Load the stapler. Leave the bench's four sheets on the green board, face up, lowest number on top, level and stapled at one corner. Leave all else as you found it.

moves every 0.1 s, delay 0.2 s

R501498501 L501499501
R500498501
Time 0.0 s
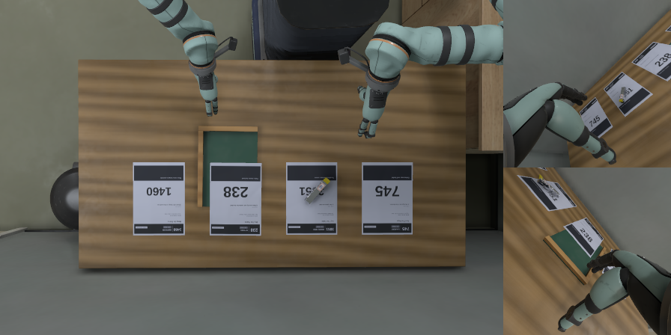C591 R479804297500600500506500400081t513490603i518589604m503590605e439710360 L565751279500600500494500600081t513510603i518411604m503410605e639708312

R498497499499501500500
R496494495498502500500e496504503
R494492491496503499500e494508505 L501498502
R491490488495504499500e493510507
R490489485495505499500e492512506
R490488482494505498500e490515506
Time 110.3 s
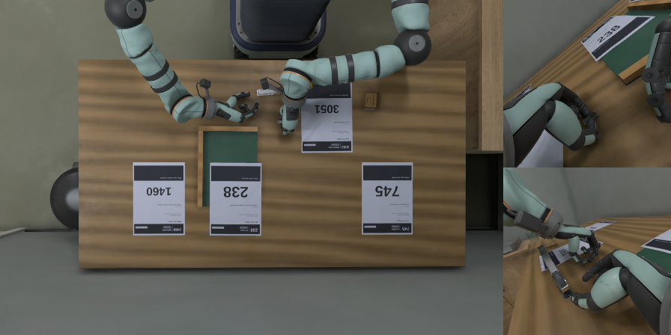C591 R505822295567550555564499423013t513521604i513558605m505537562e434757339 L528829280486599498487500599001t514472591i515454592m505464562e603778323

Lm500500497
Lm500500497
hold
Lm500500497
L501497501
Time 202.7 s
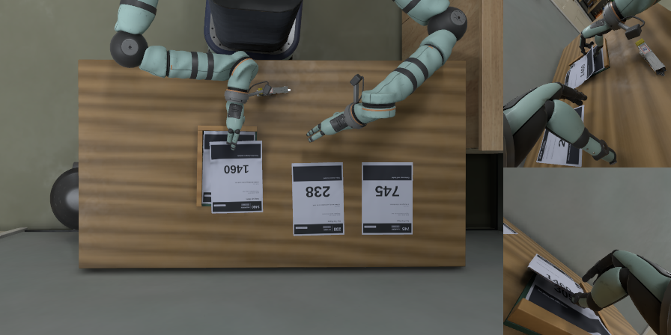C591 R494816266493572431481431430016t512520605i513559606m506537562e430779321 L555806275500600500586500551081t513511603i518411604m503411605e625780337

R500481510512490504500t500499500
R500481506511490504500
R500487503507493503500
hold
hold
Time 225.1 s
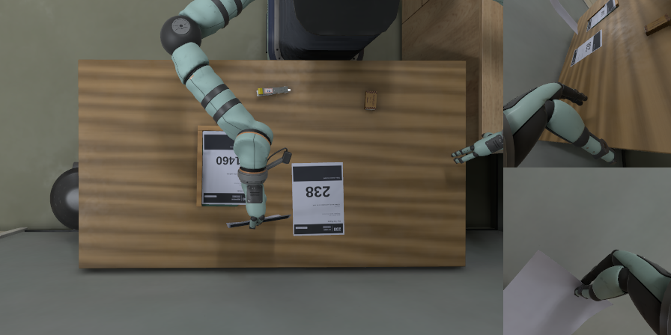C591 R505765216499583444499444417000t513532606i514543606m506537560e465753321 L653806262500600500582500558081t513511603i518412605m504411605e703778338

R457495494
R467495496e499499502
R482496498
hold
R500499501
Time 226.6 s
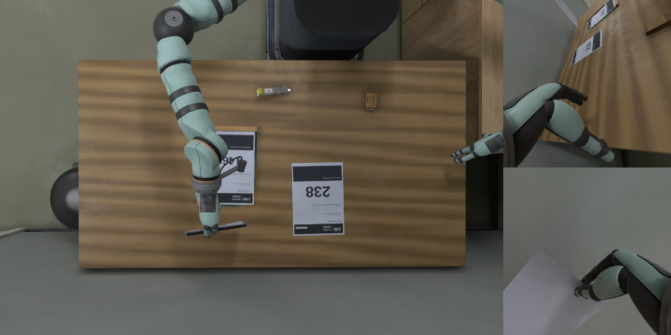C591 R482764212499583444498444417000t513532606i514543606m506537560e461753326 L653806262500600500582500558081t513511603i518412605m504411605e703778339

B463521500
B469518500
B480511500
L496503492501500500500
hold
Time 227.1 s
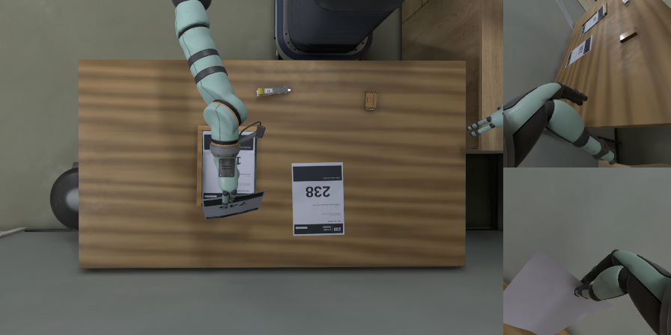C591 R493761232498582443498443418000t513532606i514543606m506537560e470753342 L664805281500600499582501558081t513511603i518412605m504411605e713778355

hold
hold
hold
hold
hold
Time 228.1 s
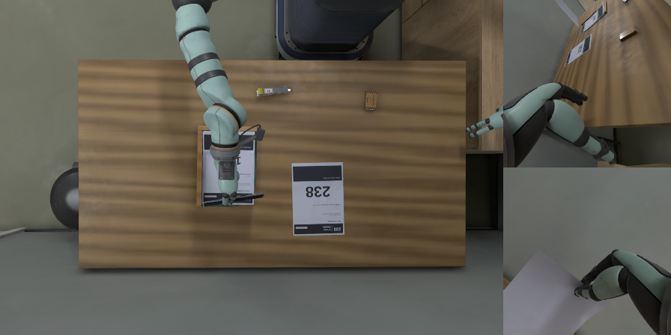C591 R492764229499583444498444417000t513532606i514543606m506537560e471753344 L663806279500600500582500558081t513511603i518412605m504411605e713778356

L500499501
hold
hold
R500499502500502499500
R500498504500505498500
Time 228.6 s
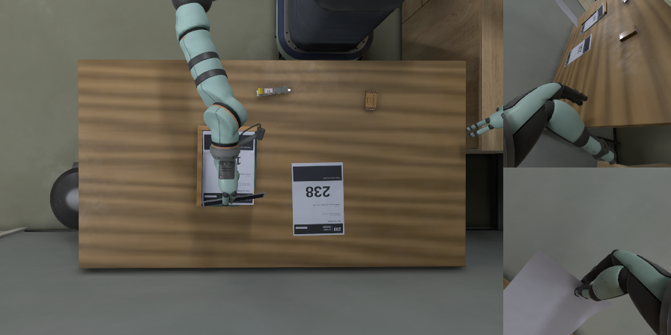C591 R492763230499583444498444417000t513532606i514543606m506537560e471753344 L663806280500600500582500558081t513511603i518412605m504411605e713778356

R500497505500507497500
R500497505499507496500
R499505506499505497500
R500516507500503498500
R500526510
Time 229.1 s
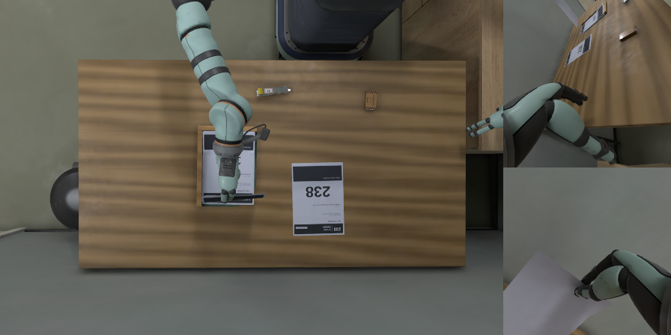C591 R492763231498583444487444418000t513532606i514543606m506537560e471753344 L663806280500600500582500558081t513511603i518412605m504411605e713778356

R500533513500501500500
R500536516499500500500
R500535520498500500500
R500533524498500500500
R500532527498500500500
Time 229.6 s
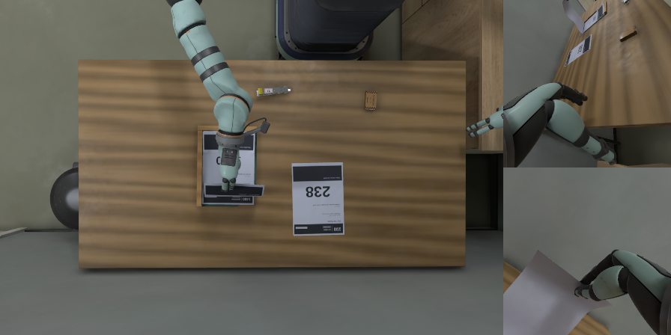C591 R492780238497582443484443419000t513532606i514543606m506537560e466758349 L663806280500600500582500558081t513511603i518412605m504411605e713778356

R501532529498500500500
R501531529497500500500
R500529526496500500500e493505514
R500526522496499500500
R500523520496499500500
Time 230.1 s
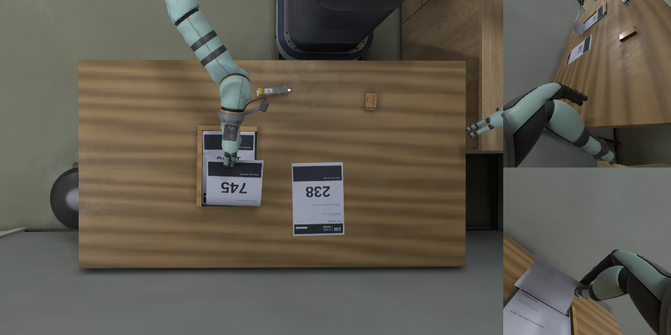C591 R492798252496579438484439423000t513532606i514543606m506537560e459763359 L663806280500600500582500558081t513511603i518412605m504411605e713778356

R499522519496500500500
R499521517495500500500
R499520515495500500500
R500514511
R500505505499500500500
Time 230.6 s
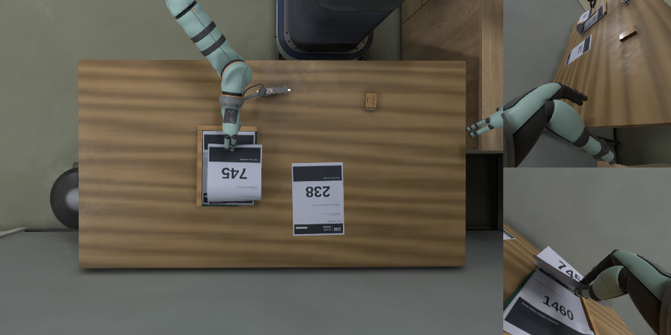C591 R492812262497573432485432428000t513532606i514543606m506537560e457766365 L663806280500600500582500558081t513511603i518412605m504411605e713778356

hold
hold
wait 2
R501498501
hold
hold
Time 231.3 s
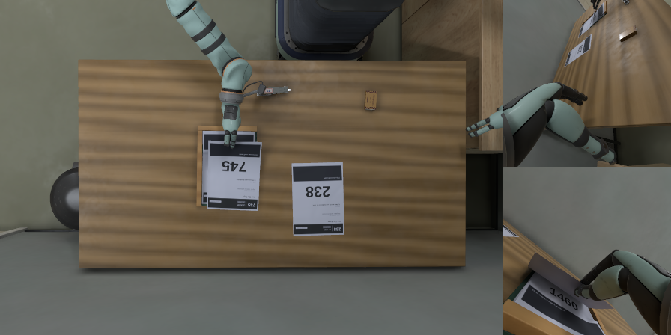C591 R492814264497572431485431429000t513532606i514543606m506537560e456768365 L663806280500600500582500558081t513511603i518412605m504411605e713778356

hold
R500500502t500504499i500498500
R500502503t500496500i499506501m500500501
R500502504t500488499i498515500m499500502
R500502506t500486499i498519501
R500501510i499515499
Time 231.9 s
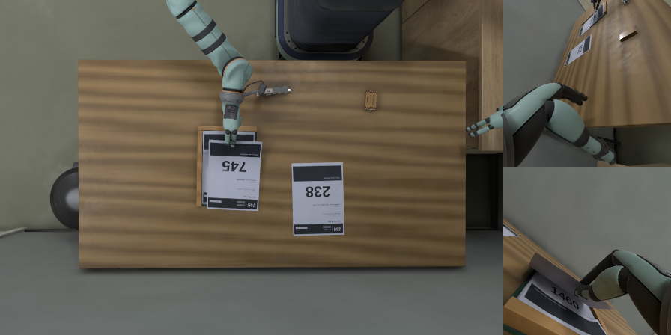C591 R492815264497572430485431429000t513531606i514544606m506537561e456768365 L663806280500600500582500558081t513511603i518412605m504411605e713778356

R501498514501500500500i500507499
R502490516504497502500
R503484516508494503500
R504481511511493504500
R505481506512493505500
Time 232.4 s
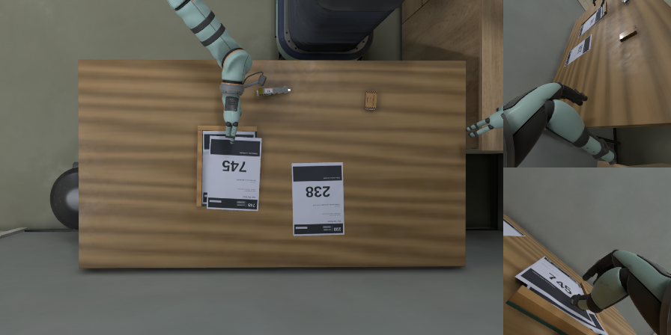C591 R493814270497575434488434426018t513518605i513561605m505537562e455765369 L663806280500600500582500558081t513511603i518412605m504411605e713778356

R504487503508495503500
R501494501
R499498500500499500500
hold
hold
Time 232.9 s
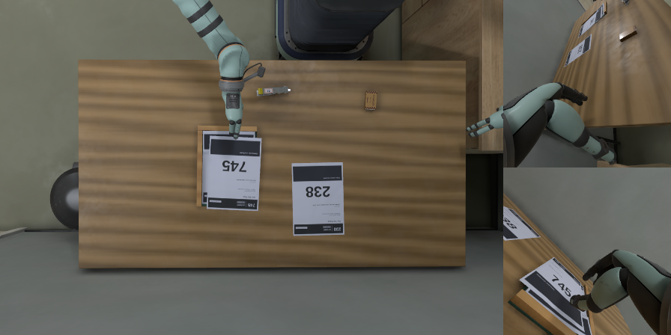C591 R494808273499583444498444417018t513518605i513561605m505537562e456758374 L663806280500600500582500558081t513511603i518412605m504411605e713778356

R500501486
R499504470
R498508457500499500500
R498509450e510520461
R498509450e515519458
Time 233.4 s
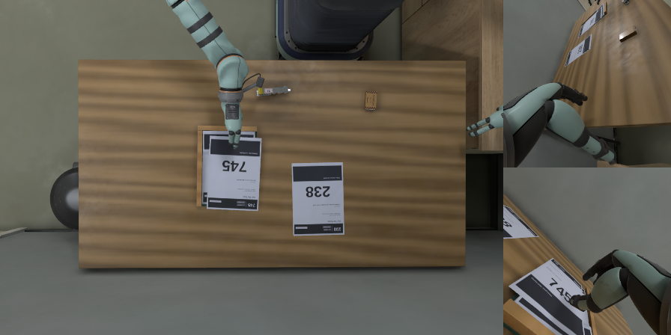C591 R494810264499583444499444417018t513518605i513561605m505537562e456762369 L663806280500600500582500558081t513511603i518412605m504411605e713778356

R499509454499499500500e517518461
R499513470
R499517486
R500515496
R500509499
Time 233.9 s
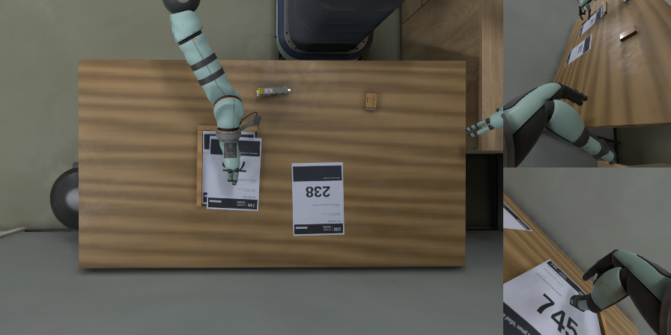C591 R493817241500583444500444417018t513518605i513561605m505537562e463771351 L663806279500600500582500558081t513511603i518412605m504411605e713778356

R500503500
R500500501
hold
hold
R497499504
R494499508
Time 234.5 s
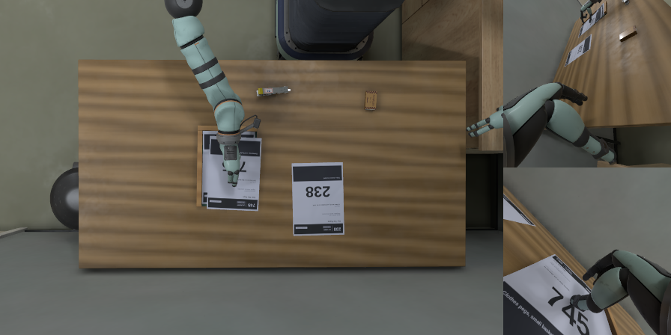C591 R493821240500583444500444417018t513518605i513561605m505537562e463775349 L663806280500600500582500558081t513511603i518412605m504411605e713778356

R491498510
R491498510
R493498507
R495498504
R498497503
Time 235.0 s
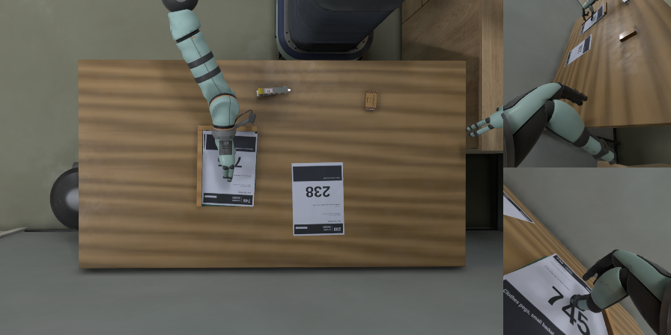C591 R489821244500583444500444417018t513518605i513561605m505537562e461774352 L663806280500600500582500558081t513511603i518412605m504411605e713778356

R500493502
R500484504
R500477510
R501478525
R502482541
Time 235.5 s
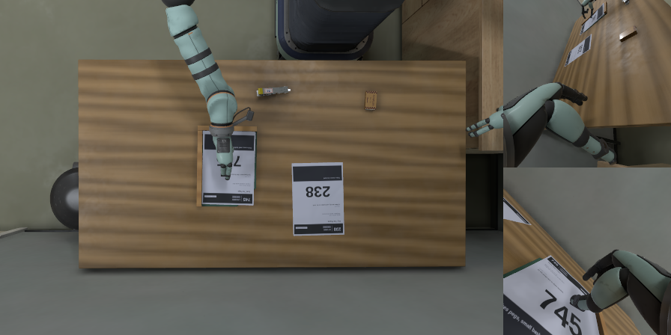C591 R488817246500583444500444417018t513518605i513561605m505537562e460772354 L663806280500600500582500558081t513511603i518412605m504411605e713778356

R501486550
R501488551
R502489544
R502491533
R501496519
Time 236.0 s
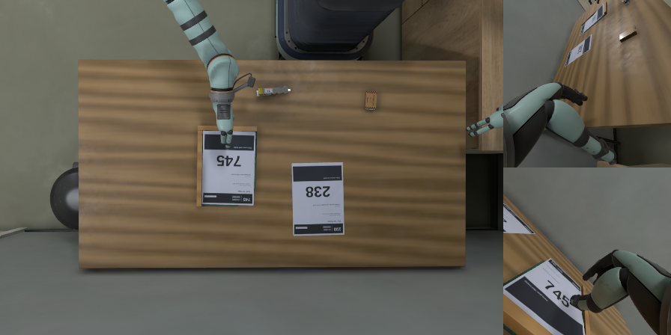C591 R489808268500582443500443418018t513518605i513561605m505537562e456761372 L663806280500600500582500558081t513511603i518412605m504411605e713778356

hold
hold
R499499501
R500499499
R501502487
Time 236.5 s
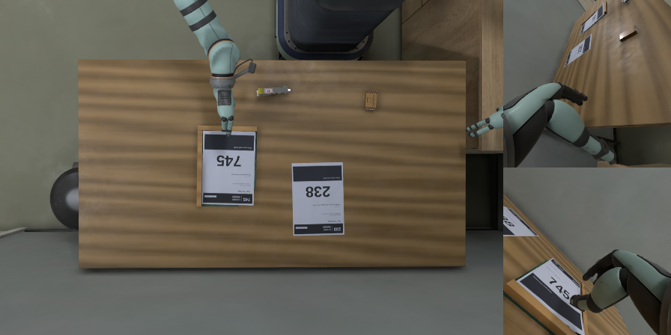C591 R489807275500583444500444417018t513518605i513561605m505537562e455756379 L663806280500600500582500558081t513511603i518412605m504411605e713778356

R503505473
R504509460e504521463
R505511453
R506511454
R505512461
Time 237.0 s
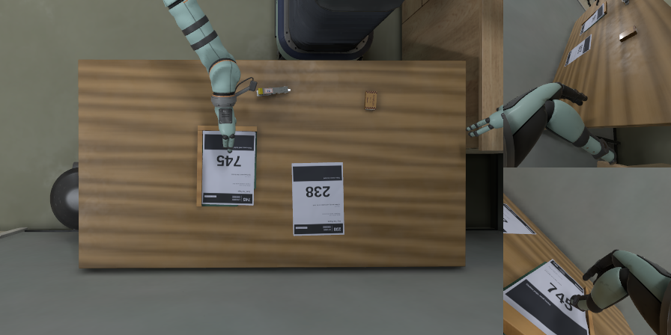C591 R491811261500583444500444417018t513518605i513561605m505537562e456762369 L663806280500600500582500558081t513511603i518412605m504411605e713778356

R503515476
R502518490
R500513498
R500507501
hold
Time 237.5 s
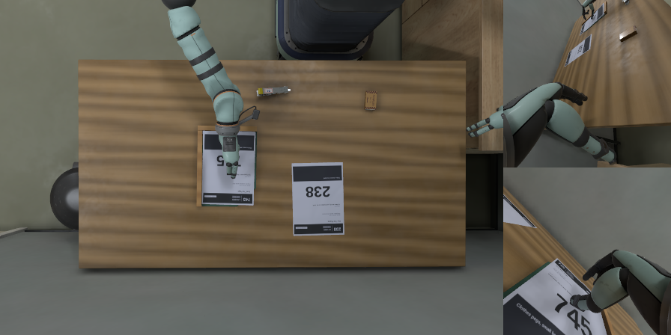C591 R493820246500583444500444417018t513518605i513561605m505537562e461772354 L663806280500600500582500558081t513511603i518412605m504411605e713778356

R500500501
hold
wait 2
R498499503 L493499499500501500500
R497498504 L486499496500502500500
R497497503 L479499493500503500500
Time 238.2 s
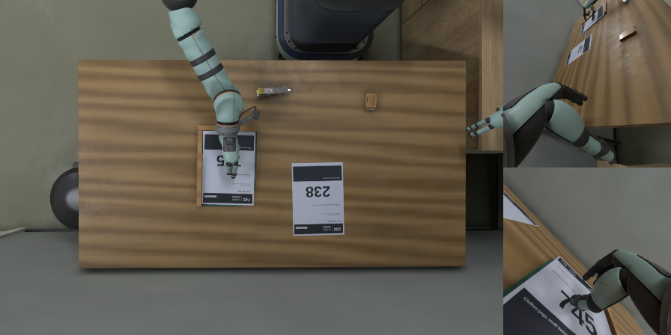C591 R492821246500583444500444417018t513519604i513561605m505537562e461774353 L663806280500600500582500558081t513511603i518412605m504411605e713778356

R498495502 L474499492500505500500
R500488503 L471500491500505500500
R503481504 L470500490499505500500
R515478507500499500500 L470499491499505500500
R529478511 L470499491500505501500
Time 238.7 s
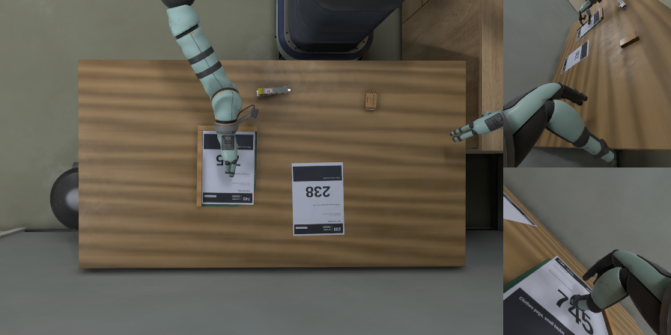C591 R491819247500583444500444417018t513518605i513561605m505537562e460772355 L651807275500600501585500552081t513511603i518412605m504411605e708781347

R542483513500498500500e504494493 L470500491500505501500
R550490515500497500500e507499487 L470500490499505500500
R552495516500497500500e509504483 L471500490499505500500
R552498516500496500500 L470500491499505500500
R553498516500496500500 L470500490499505500500
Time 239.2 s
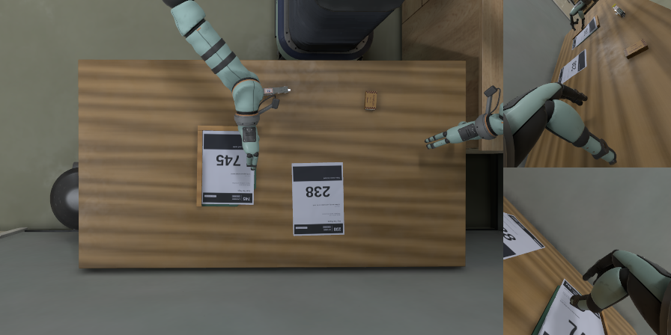C591 R509810253501583444502444417018t513518605i513561605m505537562e461768353 L635808269500600500590500543081t513511603i518412605m504411605e697784335

R553498516500497500500 L470500490500505500500
R553498516500497500500e519511473 L470499491500505501500
R553498516500496499500e523510472 L470499491499504501500
R553498516500496500500e527512471 L471500491499504500500
R552499516500497500500e530513471 L471499490499505500500
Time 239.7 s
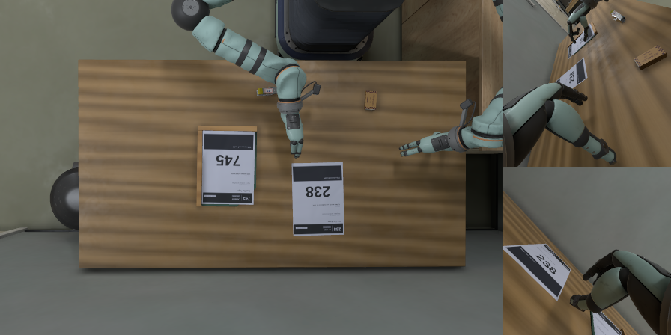C591 R538810261505583444507444418018t513518605i513561605m505537562e469774341 L618808263500600501594500534081t513511603i518412605m504411605e683785324

R552499516500497500500e534514472 L470500490499505500500
R553498516500496500500e537514473 L470500491500505500500
R553498516500496500500e540513475 L472499492500505501500
R551499516500497500500e542512478 L474499492499504501500
R543498514500497499500e537509484 L480499494499503500500
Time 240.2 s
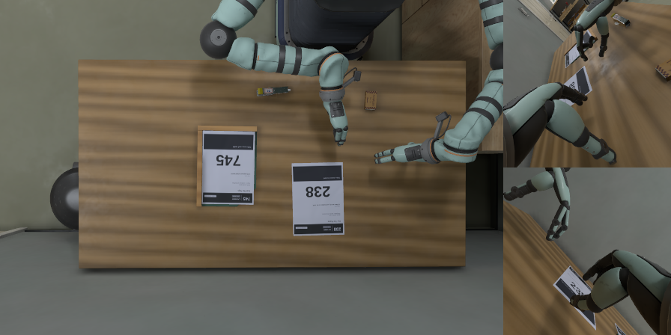C591 R567810269508583444513444418018t513518605i513561605m505537562e486780326 L601809257500600501597500525081t513511603i518412605m504411605e666784317

R533498511e528507489 L486499497499502500500
R518498507500499500500 L493498499
hold
hold
hold
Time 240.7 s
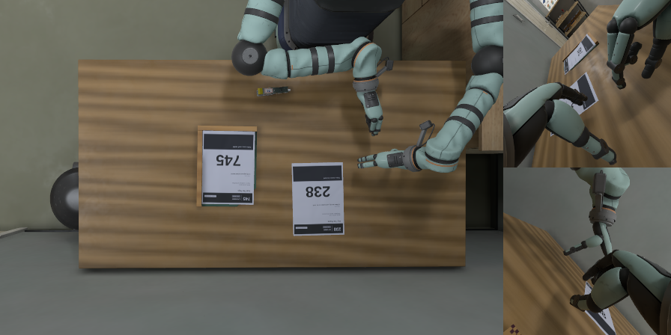C591 R587810275511583445516444419018t513518605i513561605m505537562e504785318 L592810254499600500598501520081t513511603i518412605m504411605e655782314

hold
hold
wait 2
B504498495
B514493482
L499500500 B527487465
